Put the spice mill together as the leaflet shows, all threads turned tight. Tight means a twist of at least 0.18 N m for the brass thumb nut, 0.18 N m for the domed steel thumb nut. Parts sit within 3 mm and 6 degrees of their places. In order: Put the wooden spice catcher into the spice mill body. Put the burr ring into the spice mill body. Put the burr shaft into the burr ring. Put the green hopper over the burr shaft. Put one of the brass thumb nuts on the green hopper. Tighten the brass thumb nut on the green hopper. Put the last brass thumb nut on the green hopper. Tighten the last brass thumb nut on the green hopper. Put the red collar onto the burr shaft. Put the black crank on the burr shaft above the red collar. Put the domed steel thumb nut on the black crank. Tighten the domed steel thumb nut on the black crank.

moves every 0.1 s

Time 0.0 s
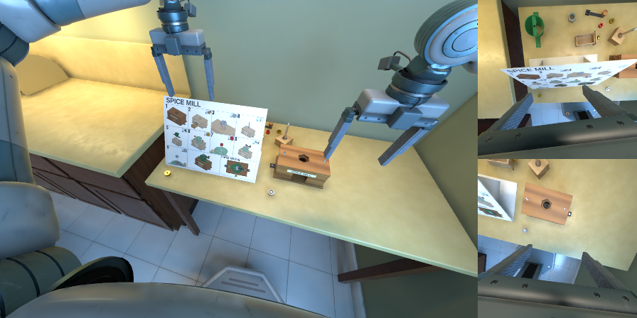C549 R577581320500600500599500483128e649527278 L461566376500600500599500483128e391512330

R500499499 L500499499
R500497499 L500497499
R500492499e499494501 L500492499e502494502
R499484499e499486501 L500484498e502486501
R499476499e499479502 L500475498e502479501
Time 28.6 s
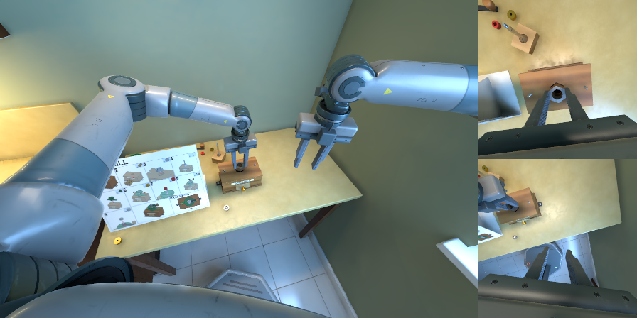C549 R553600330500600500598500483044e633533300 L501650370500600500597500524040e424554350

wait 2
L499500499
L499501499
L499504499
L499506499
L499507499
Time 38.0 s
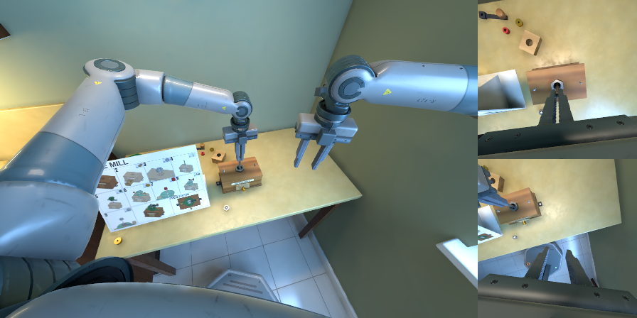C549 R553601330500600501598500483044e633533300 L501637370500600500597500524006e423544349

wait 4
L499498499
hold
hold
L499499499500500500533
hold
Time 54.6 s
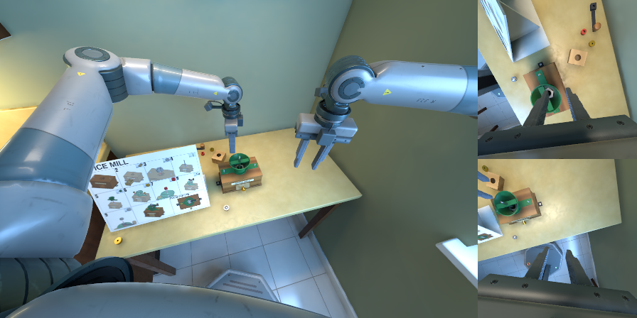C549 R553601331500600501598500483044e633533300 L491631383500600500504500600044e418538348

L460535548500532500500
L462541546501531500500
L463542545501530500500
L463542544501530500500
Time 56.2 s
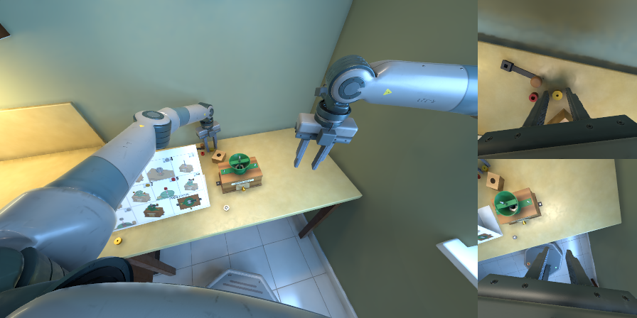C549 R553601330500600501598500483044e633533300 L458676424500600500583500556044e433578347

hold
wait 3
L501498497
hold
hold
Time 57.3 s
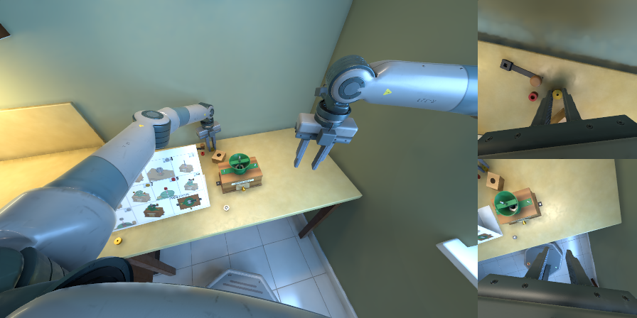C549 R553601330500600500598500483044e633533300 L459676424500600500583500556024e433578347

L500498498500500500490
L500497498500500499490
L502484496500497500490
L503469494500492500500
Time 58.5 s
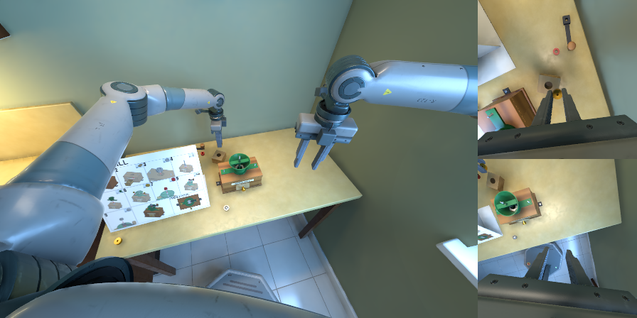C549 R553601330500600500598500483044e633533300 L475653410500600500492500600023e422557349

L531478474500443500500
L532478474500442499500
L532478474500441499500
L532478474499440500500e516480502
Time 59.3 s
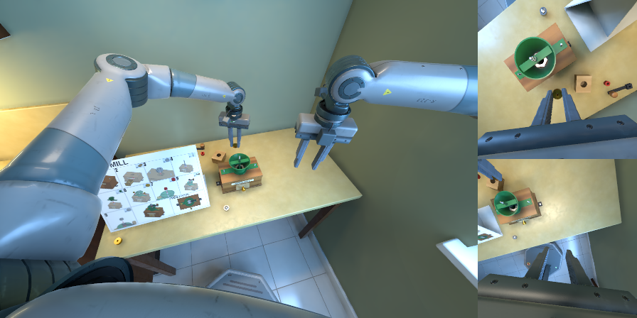C549 R553601330500600500598500483044e633533300 L497639393500600500401500511023e429542350

L532481473500439500500e526476500
L533485473500438500500e526480499
L533491473499437500500e529484499
L533495472499437500500
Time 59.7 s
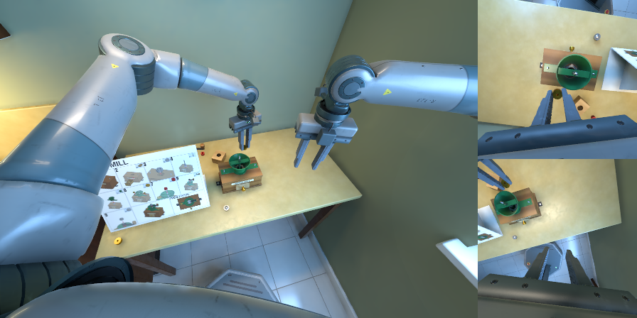C549 R553601330500600501598500483044e633533300 L509634385500600500419500442023e437533349

L533498472500437500500
L533500472500438500500
L529505476500446500500
L521514482500461500500
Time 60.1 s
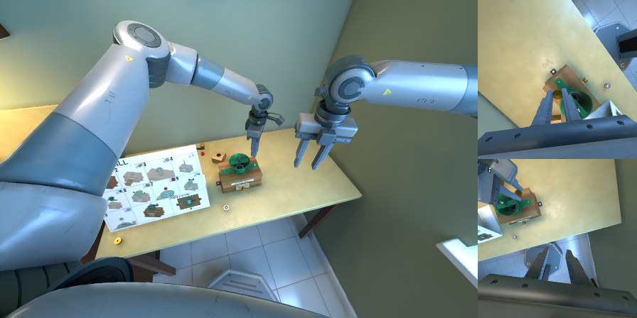C549 R553601330500600500598500483044e632533300 L519635376500600500474500403023e447528348

L511518489499477500500
L504513495499489500500
L500505498
hold
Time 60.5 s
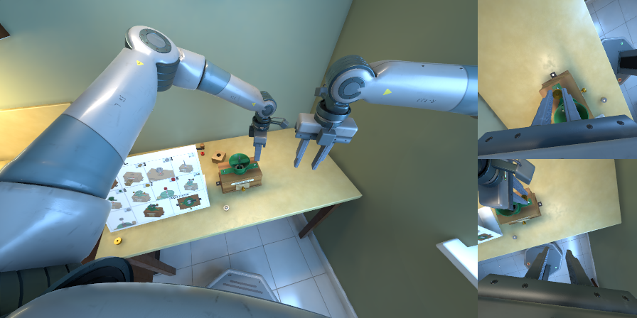C549 R553601330500600500598500483044e632533300 L522639374500600499488499401023e451530348

hold
L499498499501500500500
L499499499
hold
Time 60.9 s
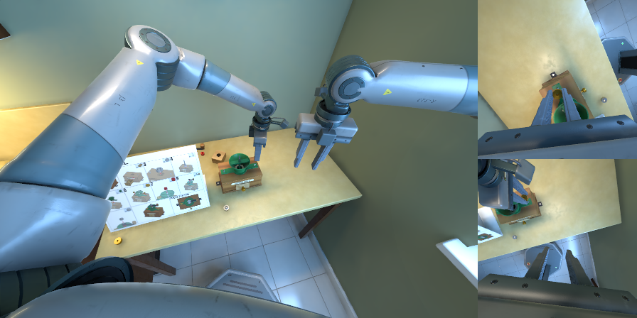C549 R553601330500600501598500483044e632533300 L521639374500600500488500401023e451530348

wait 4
L498500500
hold
hold
hold
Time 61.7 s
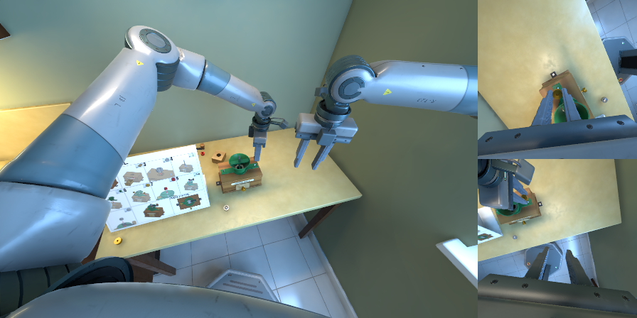C549 R553601330500600501598500483044e632533300 L521640374500600500488500401023e451530348

hold
L498502499
L498507499
L496515498
L496520498
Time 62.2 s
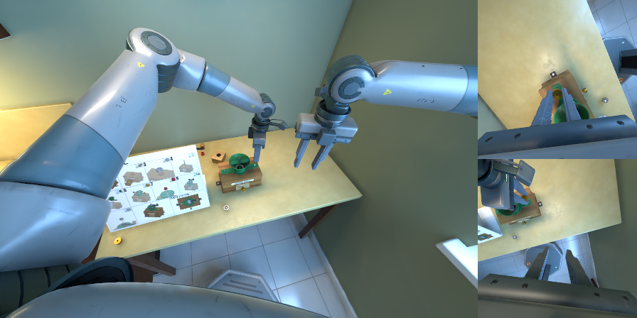C549 R553601330500600501598500483044e632533300 L521642375500600500488500401023e451532349

L497522498
L498520499
L499516499
L499512499
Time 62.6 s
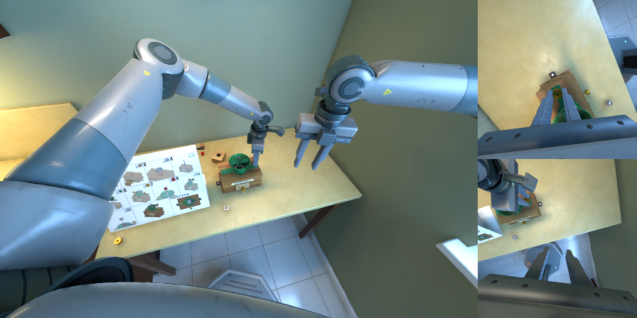C549 R553601330500600500598500483044e632533300 L520649374500600500488500401023e452536349

hold
L499502499
hold
hold
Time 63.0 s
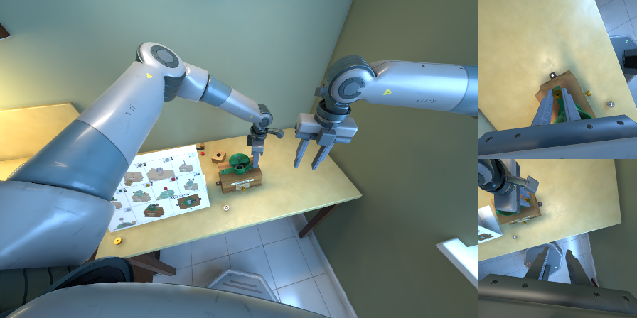C549 R553601330500600501598500483044e632533300 L520651374500600500488500401023e452538350

L499500498499523501500e491527504
L499500498498546502500e485543505
L498500498497564503500
L498500498496568503500
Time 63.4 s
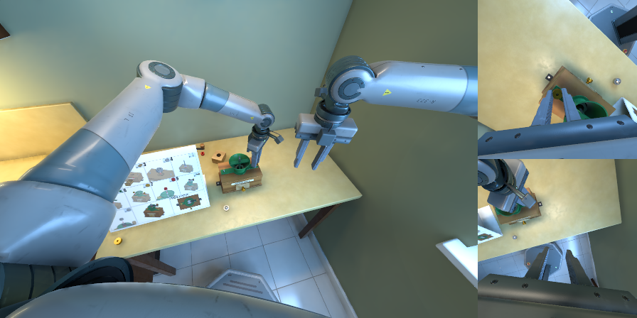C549 R553601330500600500598500483044e633533300 L520651374497600499442497419023e449546350

L498500498495569503500
L498500498494568504500
L498500499494569503500
L498500499494569502500
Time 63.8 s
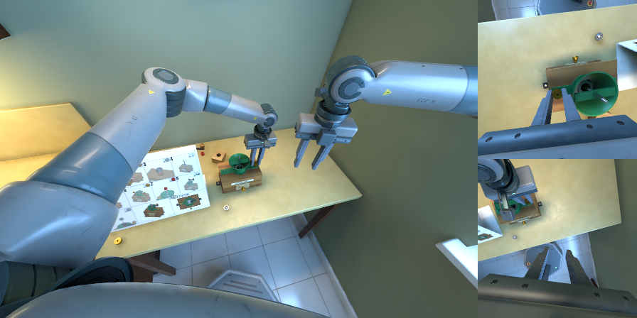C549 R553601330500600501598500483044e632533300 L520651374492600498401492486024e450550351

L498500499494571500500
L498500499494571499500
L498500499493571499500
L498500499493571499500
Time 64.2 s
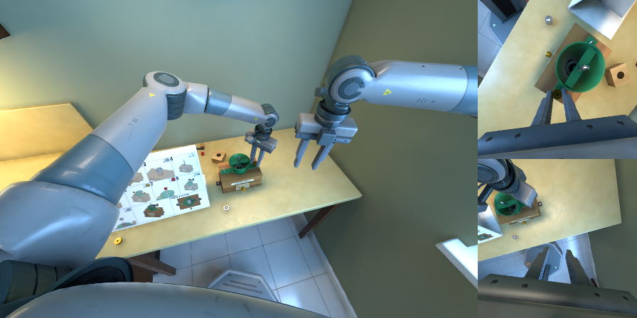C549 R553601330500600501598500483044e632533300 L520651374491600498424494564023e450552351

L498500499493571498500
L499500499493571498500
L499500499493571498500
L499499499493571498500e502505500
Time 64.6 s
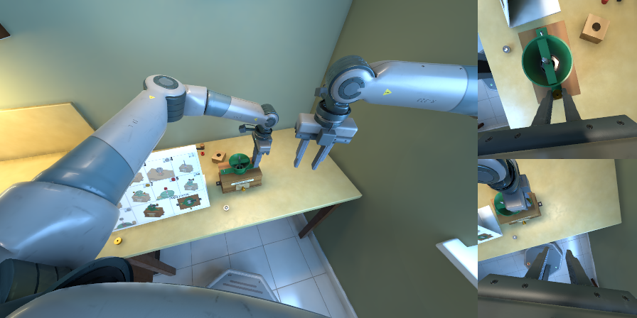C549 R553601330500600501598500483044e632533300 L520651374491600499496501600023e450554351

L499499499493571498500
L499499499492571498500
L499499499492571499500
L499499499492571499500
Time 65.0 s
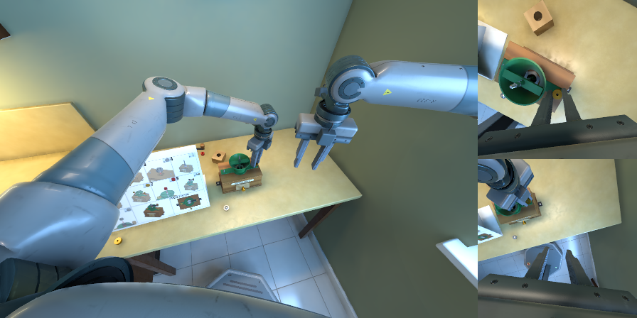C549 R553601330500600501598500483044e632533300 L520651375491600498571507570024e449555351

L499499499492571499500
L499499499492571499500e503503499
L499499499493571499500
L499499499493571499500
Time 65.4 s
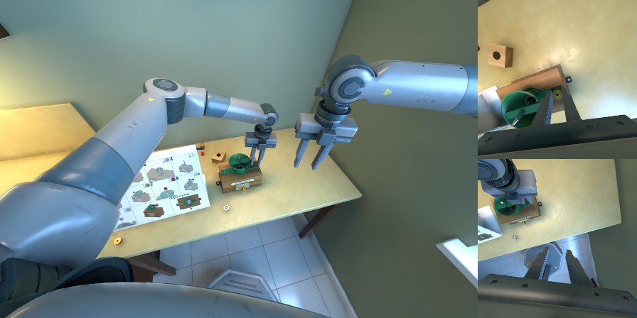C549 R553601330500600501598500483044e632533300 L520651375491600497599509493024e449556351

L499499499494571499500
L499499498493571498500
L499499498493572498500
L499499498494559498500
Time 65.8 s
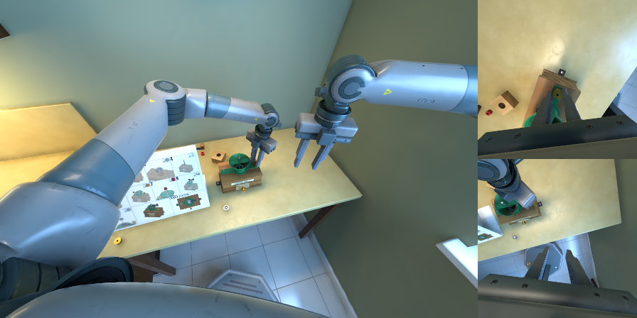C549 R553600330500600501598500483044e632533300 L520651374491600497562504421023e449557351

L499499498497537499500
hold
hold
hold
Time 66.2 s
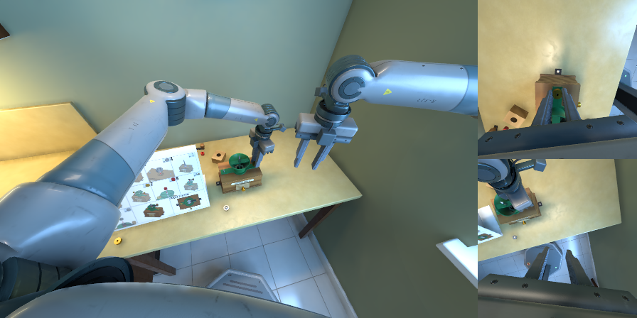C549 R553600330500600501598500483044e632533300 L520651374490600498543502410023e449558351

hold
L498499499502477500510e502499500
L498499498504453500508
L498499498506435501500
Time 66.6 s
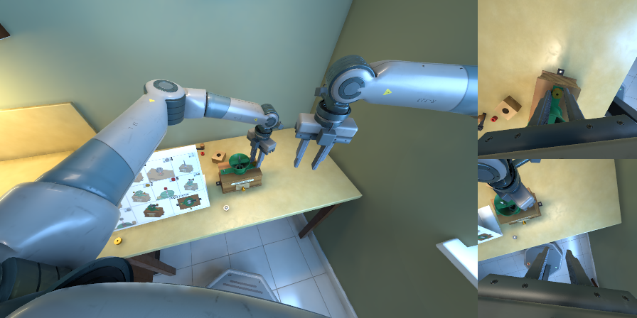C549 R553601330500600501598500483044e632533300 L520651374491600498569505427031e449557351

L499499499506430501500
L499499500506429502500
L499499500507428502500
L499499499507428502500e505497500
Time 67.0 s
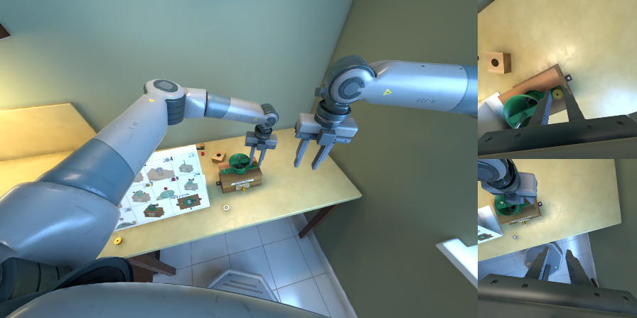C549 R553601330500600500598500483044e632533300 L520651374491600498600509502031e449557351

L499499499507428502500
L500499499507428501500
L499499499507428501500
L499499499507429501500
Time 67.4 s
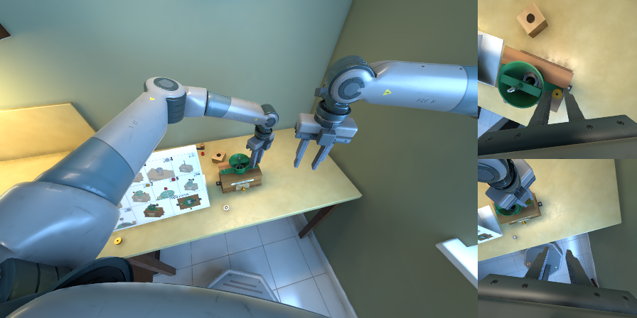C549 R553601330500600501598500483044e632533300 L520651374491600498564507577031e450555351

L498499499506429502500
L499499499506429502500e503497499
L499499499506428502500
L500499499507428502500
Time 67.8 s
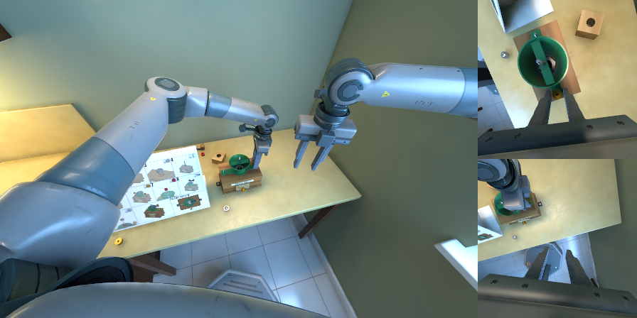C549 R553602330500600500598500483044e632534300 L520653374491600497485501599031e450556351

L500500498507428502500
L499499499507429502500
L499499499507429502500e504497500
L499499499507428502500
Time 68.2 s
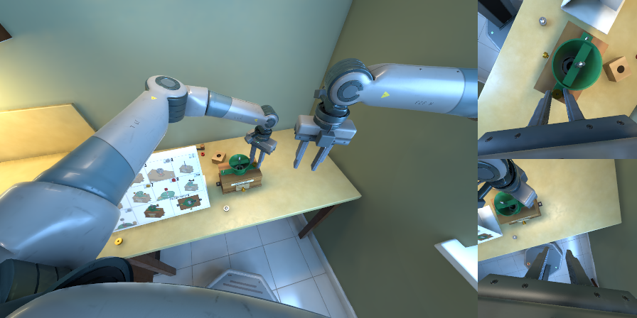C549 R553601330500600501598500483044e632533300 L520652375491600497417494555031e451554351

L499499499507428502500
L499498499507428502500
L499499499507429502500
L499499499507429502500
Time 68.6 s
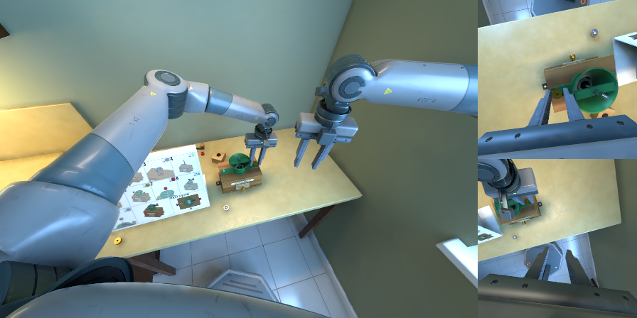C549 R553600330500600501598500483044e632533300 L520651374491600497404490474031e451551351

L499499499507428502500e505494499
L499499499507428502500
L499499499507432502500
L499499499505452501500
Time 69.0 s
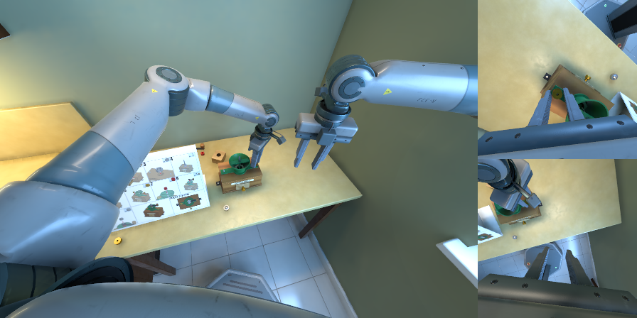C549 R553600330500600501598500483044e632533300 L520651374491600498454494411031e453549351

L499499499502474500500
hold
hold
hold
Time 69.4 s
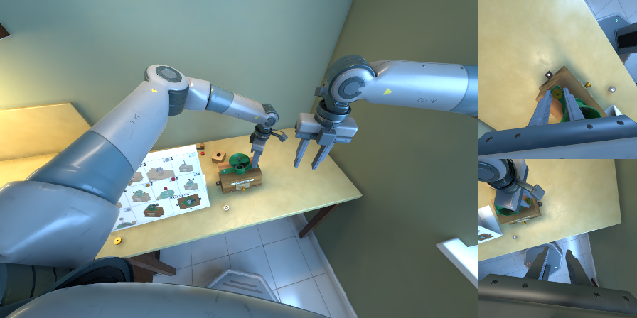C549 R553600330500600501598500483044e632533300 L520651374491600497467494406031e452549350

L499499499498524500469
L499499499496547499500
L499499499494566498500
L499499499493571498500
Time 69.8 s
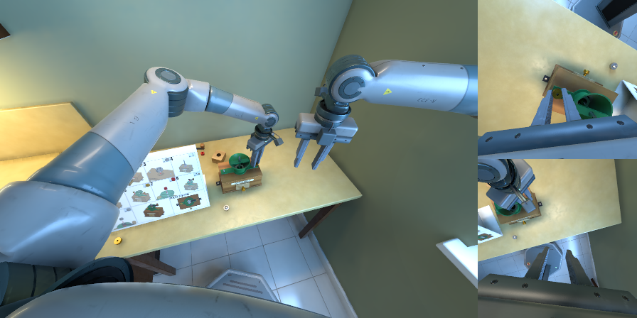C549 R553600330500600501598500483044e632533300 L520651374491600498424492435024e452550351

L499499499493572498500
L499499499493572498500e501506500
L499499499493572498500
L499499499494572498500
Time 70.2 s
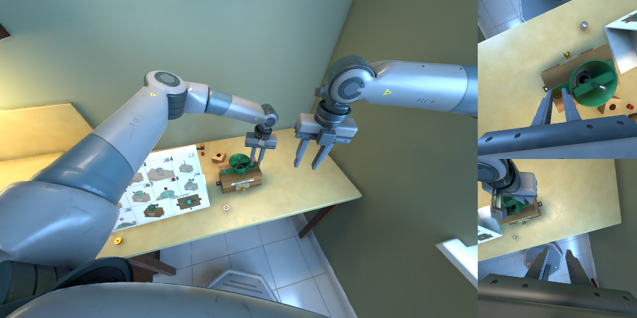C549 R553601330500600501598500483044e632533300 L520652374491600497401492515024e451552351

L499499499494573498500
L499499499494573498500
L499499499493572498500
L499499499493572498500
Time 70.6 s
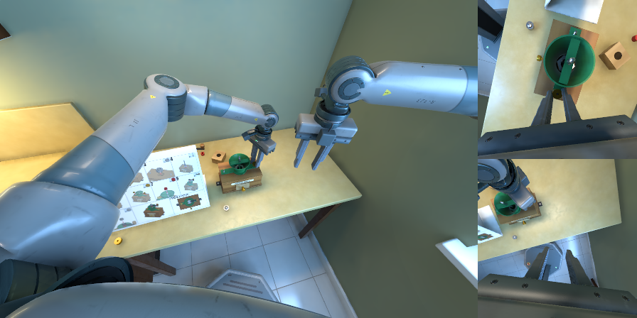C549 R553601330500600500598500483044e632533300 L520652374491600498446497584023e450554351

L499499499493572498500
L499499499493572498500e502505500
L499499499493572498500
L499498499493572498500
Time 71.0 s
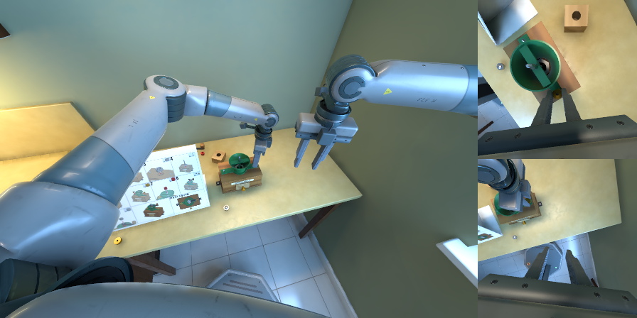C549 R553600330500600501598500483044e632533300 L520651375491600499527504596023e450554351

L499498499492573498500
L499498499492573499500
L499499499493572499500e504505500
L499499499493572499500
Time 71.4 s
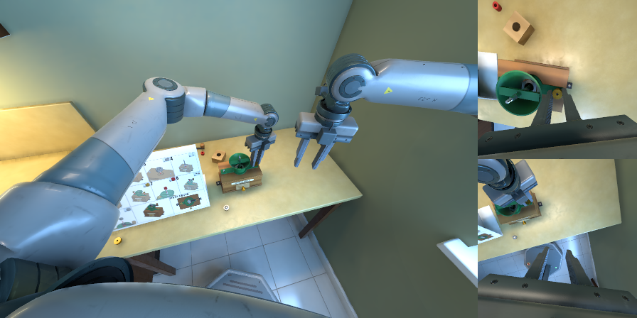C549 R553600330500600501598500483044e633533300 L520651374491600498590509542024e449555351

L499499499493572499500
L499498499493572499500
L499499499493572499500e503501499
L499499499493572499500
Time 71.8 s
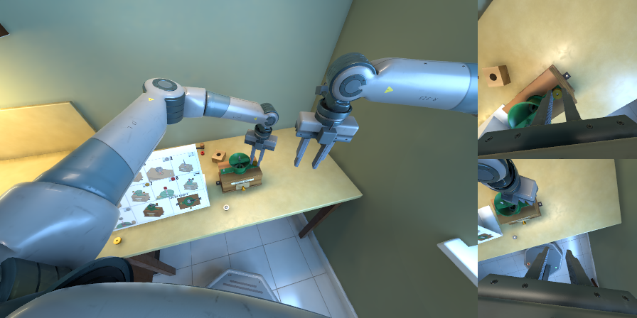C549 R553600330500600500598500483044e632533300 L520651374491600497591507460024e449556351

L499499499494573498500
L499498499494569498500
L499498499496549498500
L499499499497526499500
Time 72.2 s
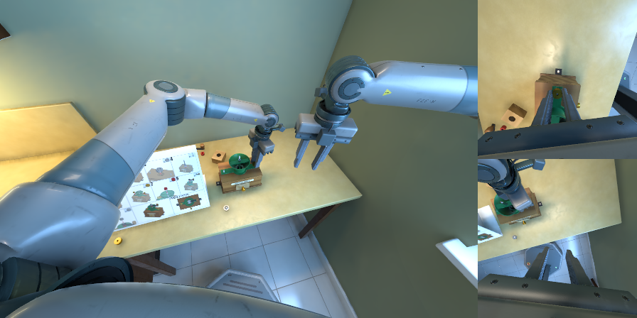C549 R553601330500600500598500483044e632533300 L520652374491600498542502409023e449557351

hold
hold
hold
hold
L499499499502477500510
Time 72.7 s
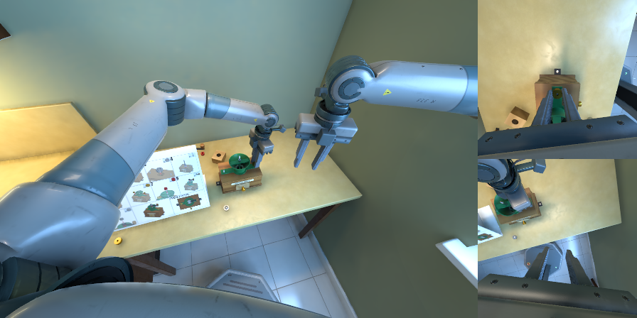C549 R553601330500600501598500483044e632533300 L520652374491600498539501408023e449557351

L499499499504453501508
L499499499506435502500
L499499499506430502500
L499499498507429502500e504499500
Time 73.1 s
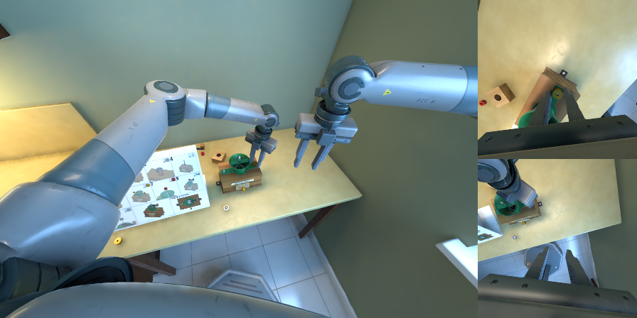C549 R553601330500600500598500483044e632533300 L520652374491600498585507448031e449557351

L499499499507428502500
L499498499507428502500
L499498499507428501500
L499498499507428501500e502497500
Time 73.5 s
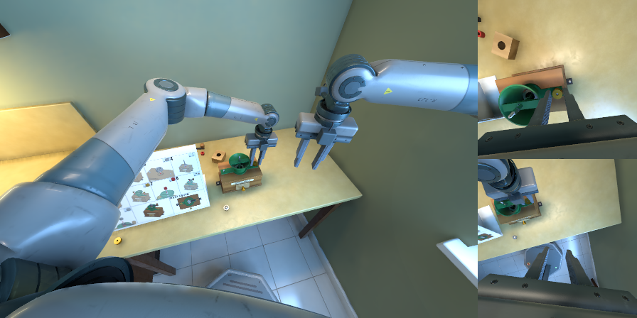C549 R553600330500600501598500483044e632533300 L520651374490600498595510530031e449556351

L499499499507428501500
L499499499507428501500
L499499499506429502500
L499499499506429502500
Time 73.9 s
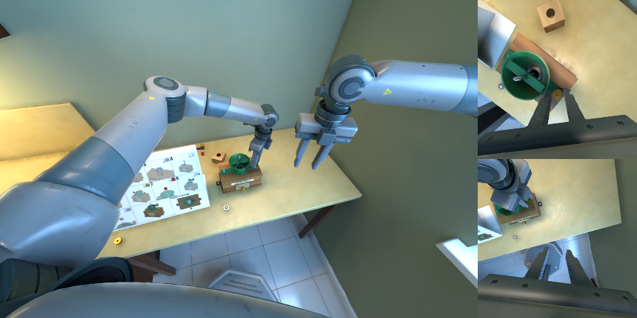C549 R553600330500600501598500483044e632533300 L520651374491600498540506591031e450555351

L499499499506429502500
L499499499507428502500e504498500
L499499499507428502500
L499499499507428502500
